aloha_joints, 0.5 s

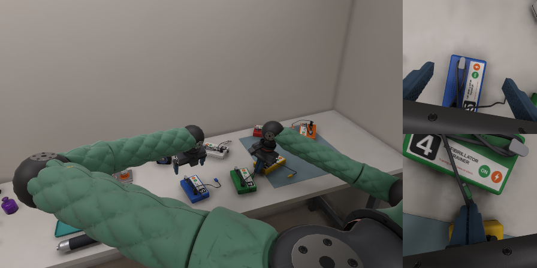R joints 39 19 -44 94 46 -95 105, 802 -20 26, 10 24 -97, 84 50 21, 1. L joints 91 50 -110 106 62 -63 -105, 828 274 114, 38 6 -92, 15 -99 0, 102. Torso joints 734. Camera -66 406 845, 82 -18 -54, -26 -96 -8
[1.593, 0.869, -1.923, 1.843, 1.078, -1.103, -1.840, 0.93, 0.682, 0.337, -0.760, 1.643, 0.811, -1.659, 1.833, 0.01, 0.734]

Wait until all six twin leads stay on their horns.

[1.593, 0.869, -1.923, 1.845, 1.077, -1.104, -1.839, 0.93, 0.741, 0.318, -0.804, 1.562, 0.846, -1.630, 1.618, 0.00, 0.734]
